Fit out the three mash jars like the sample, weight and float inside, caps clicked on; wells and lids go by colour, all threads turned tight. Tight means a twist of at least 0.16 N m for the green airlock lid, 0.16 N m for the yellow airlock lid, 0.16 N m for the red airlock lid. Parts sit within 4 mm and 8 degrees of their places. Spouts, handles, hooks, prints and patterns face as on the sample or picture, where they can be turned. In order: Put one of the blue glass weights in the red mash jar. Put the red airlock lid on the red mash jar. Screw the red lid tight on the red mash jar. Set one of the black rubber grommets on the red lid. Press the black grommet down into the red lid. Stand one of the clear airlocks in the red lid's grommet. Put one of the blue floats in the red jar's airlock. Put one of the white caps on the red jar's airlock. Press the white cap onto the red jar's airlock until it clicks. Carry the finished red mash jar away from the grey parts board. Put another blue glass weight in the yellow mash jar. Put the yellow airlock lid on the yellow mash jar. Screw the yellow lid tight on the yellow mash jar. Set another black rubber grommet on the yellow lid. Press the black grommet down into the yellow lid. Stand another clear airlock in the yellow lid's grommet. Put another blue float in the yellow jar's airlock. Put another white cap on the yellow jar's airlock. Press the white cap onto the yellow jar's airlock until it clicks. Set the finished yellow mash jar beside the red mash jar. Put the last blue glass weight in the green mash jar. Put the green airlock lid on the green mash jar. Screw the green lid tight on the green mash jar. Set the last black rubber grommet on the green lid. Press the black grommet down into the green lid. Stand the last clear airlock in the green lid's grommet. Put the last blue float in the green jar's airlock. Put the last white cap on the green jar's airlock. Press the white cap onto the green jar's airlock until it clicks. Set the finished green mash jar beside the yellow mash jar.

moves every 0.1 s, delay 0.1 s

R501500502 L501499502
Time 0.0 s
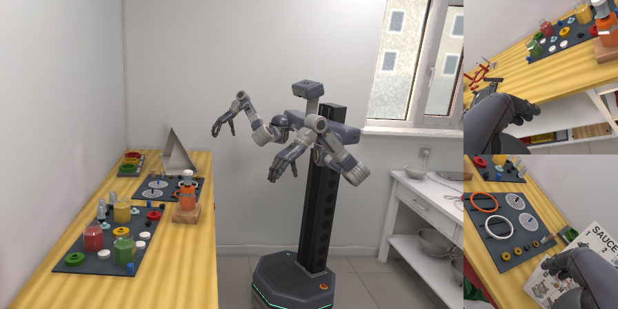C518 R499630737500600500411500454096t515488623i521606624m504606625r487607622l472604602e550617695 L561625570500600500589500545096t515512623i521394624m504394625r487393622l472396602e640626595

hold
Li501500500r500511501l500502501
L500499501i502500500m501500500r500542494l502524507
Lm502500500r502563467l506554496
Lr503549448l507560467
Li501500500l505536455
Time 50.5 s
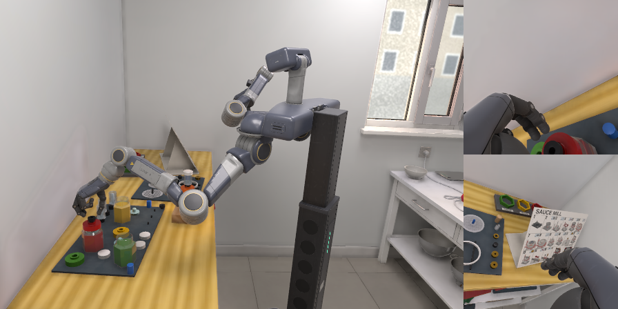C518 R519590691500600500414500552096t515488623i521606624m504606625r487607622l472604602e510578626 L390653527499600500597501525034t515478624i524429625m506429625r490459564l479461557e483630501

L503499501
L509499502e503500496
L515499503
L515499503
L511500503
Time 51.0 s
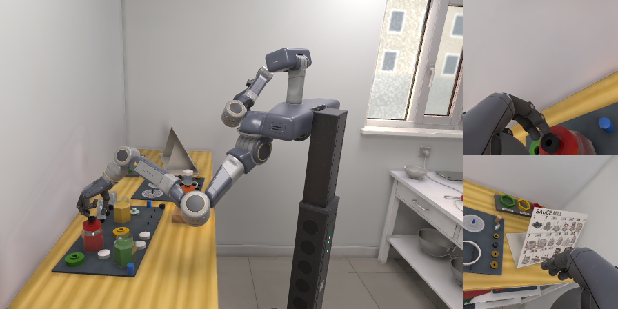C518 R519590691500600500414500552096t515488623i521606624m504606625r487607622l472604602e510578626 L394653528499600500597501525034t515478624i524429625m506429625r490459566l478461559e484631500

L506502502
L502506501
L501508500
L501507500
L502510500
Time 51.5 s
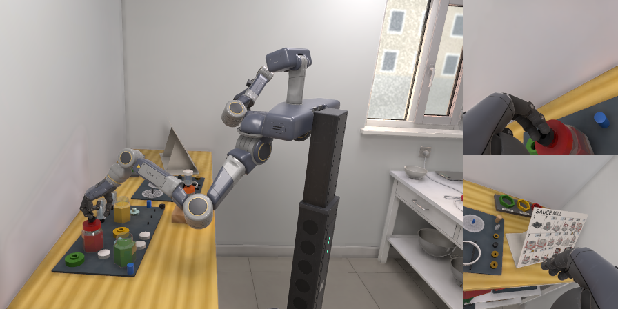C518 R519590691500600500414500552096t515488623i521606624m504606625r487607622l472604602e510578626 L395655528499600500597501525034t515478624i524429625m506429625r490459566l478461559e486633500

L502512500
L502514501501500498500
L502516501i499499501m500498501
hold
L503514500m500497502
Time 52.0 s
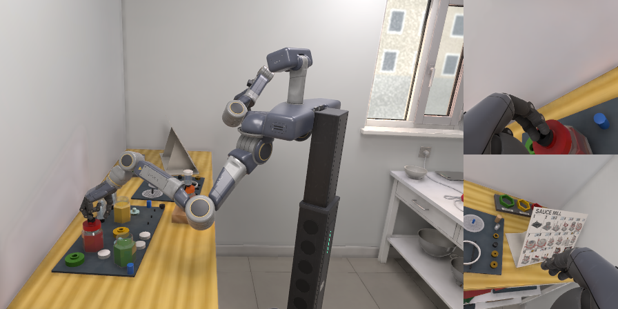C518 R519590691500600500414500551096t515488623i521606624m504606625r487607622l472604602e510578626 L395656528496600500597504525033t515478624i524430625m506430624r490459566l478461559e487634500

hold
Lm500497503
L502512500t500504500i500493501m501492503
L502504500i500492501m501491503
L502495501i501492501m501490503
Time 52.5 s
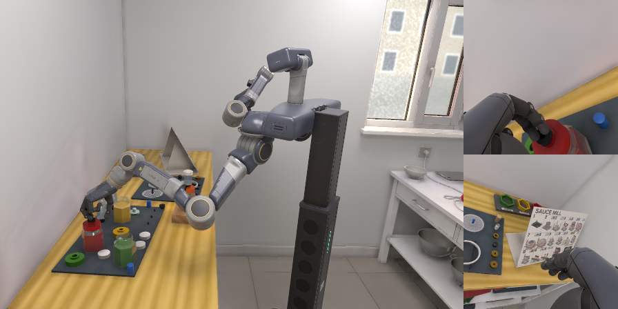C518 R519590691500600500414500552096t515488623i521606624m504606625r487607622l472604602e510578626 L396657529497600500597503525037t515480624i523428625m506429624r490459566l478461559e488635500

L498490507500497498500i501493501m501491502
L495488516500494499500i500499500m500496500
L493493530500491500500i500502500m500503499e477488516
L490499541500488500500i500503500m500504499e472489525
L487506547500486500500i500502499m500504499e469491535
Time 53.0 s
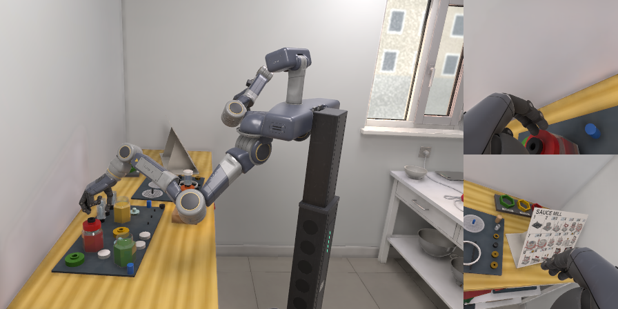C518 R518590691500600500414500551096t515488623i521606624m504606625r487607622l472604602e510578626 L393654535499600500595500533046t514482624i524422626m507421626r490459566l478461559e481631504

L486511548500485500500e471492541
L486513548500485500500e473491545
L486512547500485500500e475489549
L487512545500486500500e479488550
L489510542500487501500e484486549
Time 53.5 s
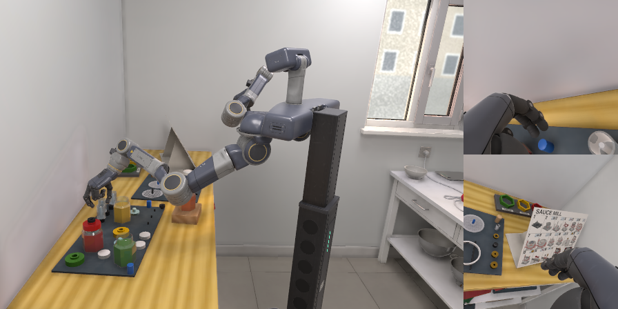C518 R518590691500600500414500552096t515488623i521606624m504606625r487607622l472604602e510578626 L384660563501600500580499559043t515482624i524424625m507424625r490459566l478461559e465626526

L492507532500490501500
L495505521500494501500
L499502510500497501500
L501500503
hold
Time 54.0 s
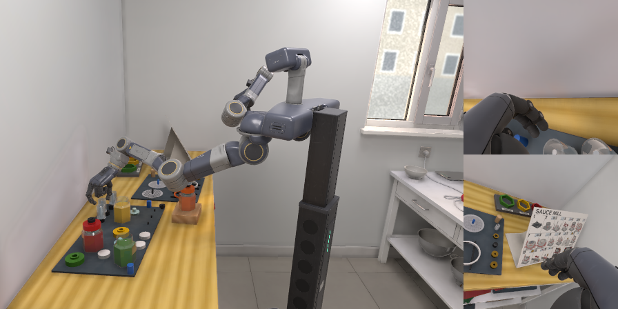C518 R519590691500600500414500551096t515488623i521606624m504606625r487607622l472604602e510578626 L380664576500600500572500570043t515482624i524424625m507424625r490459566l478461559e460621544

hold
L501506499
L501513499
L501517499
L501517499
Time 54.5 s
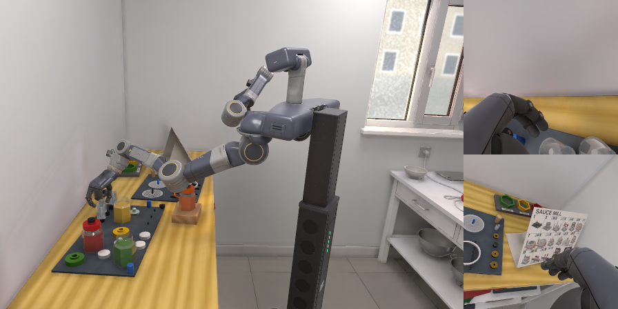C518 R519590691500600500414500552096t515488623i521606624m504606625r487607622l472604602e510578626 L379668576500600500572500570043t515482624i524424625m507424625r490459566l478461559e460622544

L501516500
L502514500
L502508500
hold
hold
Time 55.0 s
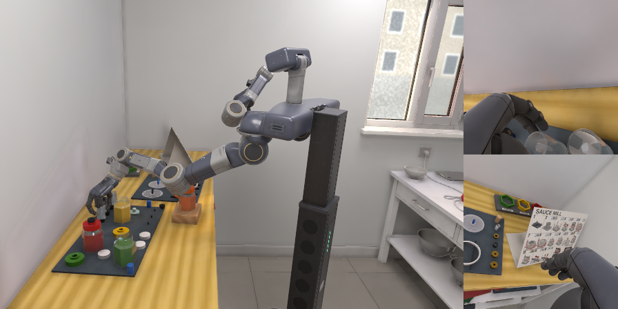C518 R519590691500600500414500552096t515488623i521606624m504606625r487607622l472604602e510578626 L379675575500600500572500570043t515482624i524424625m507424625r490459566l478461559e462625545

hold
Lt500496501i500504501m500505500
hold
Lt500496500i500505500m500505500
Lt500495500i500507500m500505500
Lt500495500i500507500m500505500
Lt500495500i500506500m500505500
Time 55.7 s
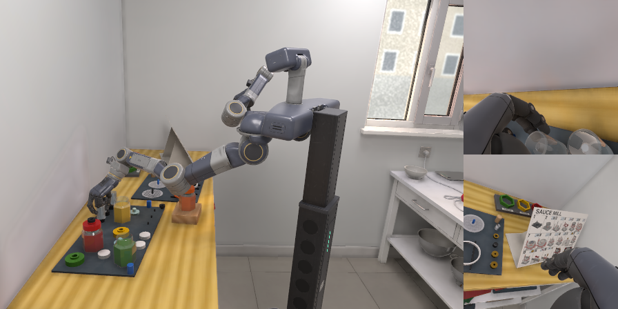C518 R519590691500600500414500552096t515488623i521606624m504606625r487607622l472604602e510578626 L379675575500600500572500570030t515477625i524432626m507431626r490459566l478461559e462625545

Lt500498499i500502499m500501499
Lt501486497i499506498m499506498r500500499l501500499
Lt503474492i498512496m499511495r500500497l501500497
Lt504467488i498516495m499515494
L502495498t503469489r500500497l501500497
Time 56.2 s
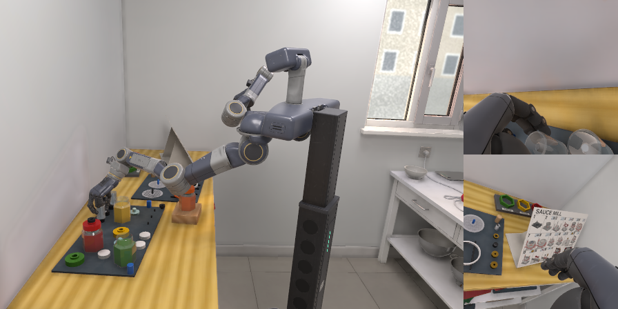C518 R519590691500600500414500552096t515488623i521606624m504606625r487607622l472604602e510578626 L379675575500600500572500570026t515474624i524434625m506433625r490459564l479461557e462625545

L503487494i497517495m500515494r500500497
L504479485l500499498
L506474473r500500497l500500498
L508471463e501497469
L509469461500500499500r500499497l500499498e502495468
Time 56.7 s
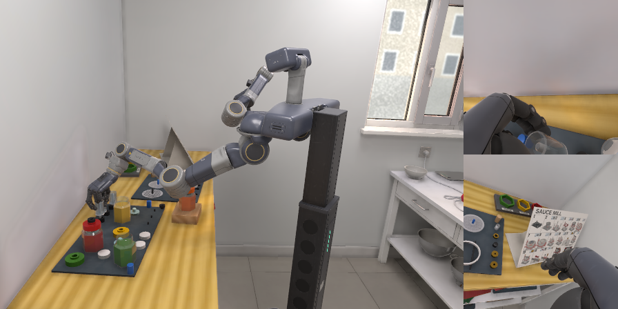C518 R519590691500600500414500552096t515488623i521606624m504606625r487607622l472604602e510578626 L381666567499600500572500570026t515474624i524434626m506433625r490460559l479460554e462625538

L509467461e504494470
L509467461e505494472
L509469460r499499499l500499499e506494473
L509470459e507493473
L509474459
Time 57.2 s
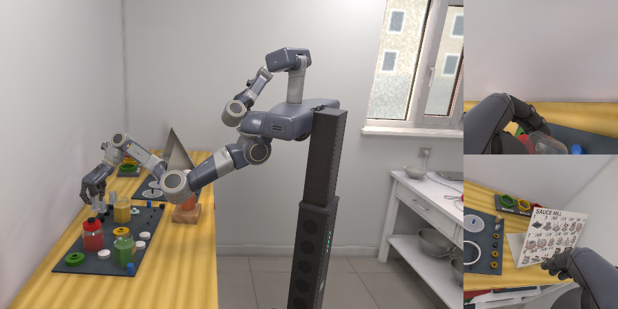C518 R519590691500600500414500552096t515488623i521606624m504606625r487607622l472604602e510578626 L386649545500600500572500569026t515474624i524434626m506433625r490458557l478459551e465622521

L509480459r500499499
L508489465
L507497475
L505501486
hold
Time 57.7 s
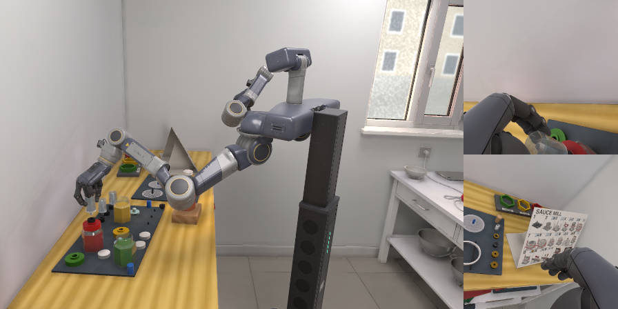C518 R519590691500600500414500551096t515488623i521606624m504606625r487607622l472604602e510578626 L389642527500600500572500569026t515474624i524434626m506433625r490457556l478459551e471622509

L501499499
L501499500
hold
L502502501
L503507501500500501500
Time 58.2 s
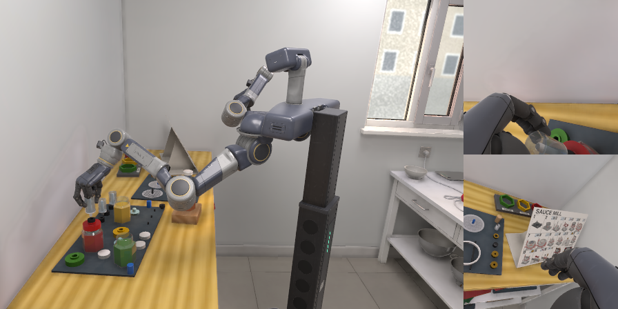C518 R519590691500600500414500552096t515488623i521606624m504606625r487607622l472604602e510578626 L389643526500600500572500569026t515474624i524434626m506433625r490457556l478459551e472622508

L503511501500500502500
L502512501
L501512501
L502514501e502503500
L502519500
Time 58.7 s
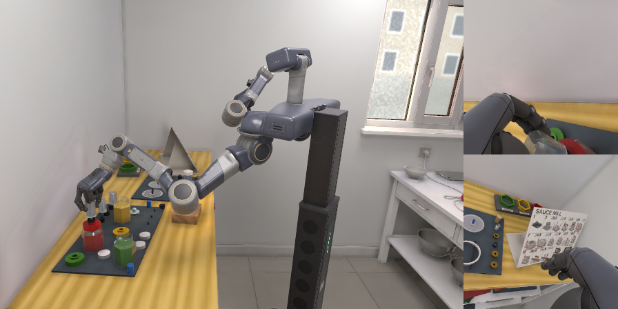C518 R519590691500600500414500552096t515488623i521606624m504606625r487607622l472604602e510578626 L390647527498600500572502569026t515474624i524434626m506434625r490457556l478459551e473625509

L501521500
L501519500
L501514500
hold
hold
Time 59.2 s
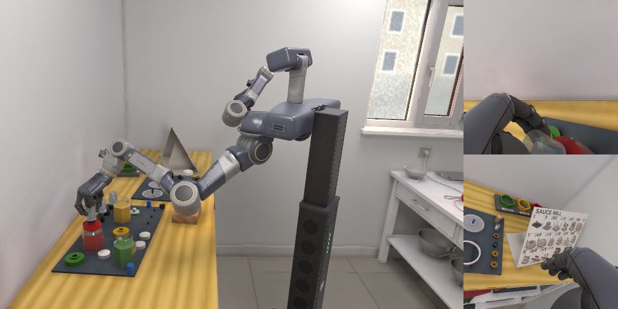C518 R519590691500600500414500551096t515488623i521606624m504606625r487607622l472604602e510578626 L389651527497600500572502569026t515475624i523435626m506434624r490457556l478459551e475627508

L502506500t501483496i499508498m500507498
L502503500t500501500i500501500m500501500
L501502500t500502500i500499500m500499500
L502499500t500502500i500497500m500497500
L502490501t500502500i500496500m500496500
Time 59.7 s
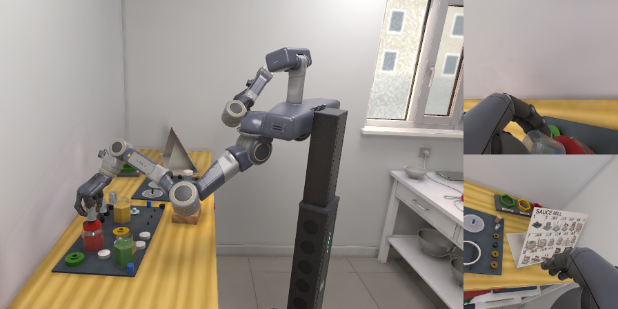C518 R518590691500600500414500552096t515488623i521606624m504606625r487607622l472604602e510578626 L389652527499600500572501570030t514478625i524433626m506433625r490457556l478459551e474627508

L502482501t500506500i500491500m500492500r500501502l500501501
L502479501m500494501r500501504l500501504
L502479501t501503500l500501503
L502480500r500501506l501501505
L502484500r500501505l501501504
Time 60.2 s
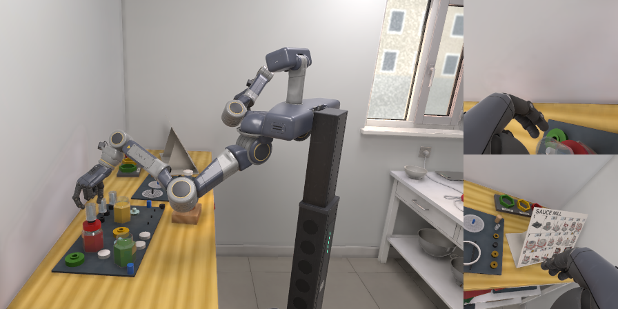C518 R519590691500600500414500552096t515488623i521606624m504606625r487607622l472604602e510577626 L390643527499600500572501569044t515483625i524424626m506425626r490458560l478460554e472623508

L501490500t500499500r500501505l501501504
Lr500500502l500500502
Lr500500501
hold
L503499499t500495500i500505500m500505500
L510499494500498500500t500494500i500506500e504500493
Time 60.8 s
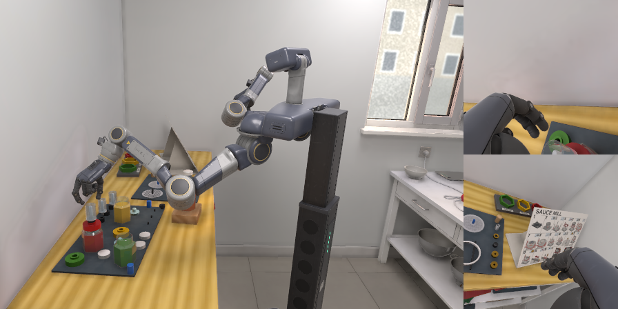C518 R519590691500600500414500552096t515488623i521606624m504606625r487607622l472604602e510578626 L390639527499600500572501569043t515482625i524424626m506425626r490460566l478461559e471621508

L519500487500497500500i500506500m500505500
L530502478500495500500t500492499i500504499m500504499
L539506471500493500500t500499500i500501500m500501500
L542512469500492499500e531520481
L542518469500492499500t500502500e535522483
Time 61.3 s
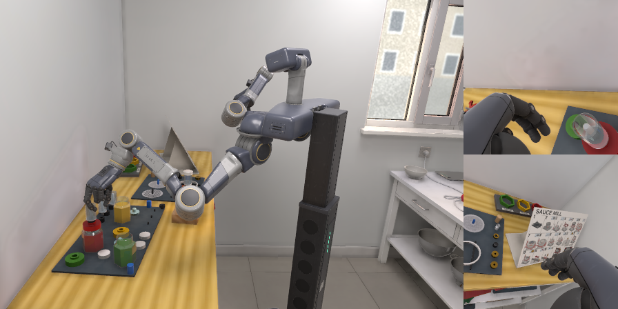C518 R519590691500600500414500552096t515488623i521606624m504606625r487607622l472604602e510578626 L404642516499600500565501576029t515474624i524431625m506431625r490460566l478461559e480627501

L541525471500492499500e538525488
L539529472500492499500e540527493
L537532473500492499500e541526497
L535534475500492500500e541525501
L529538479500492500500e538524507
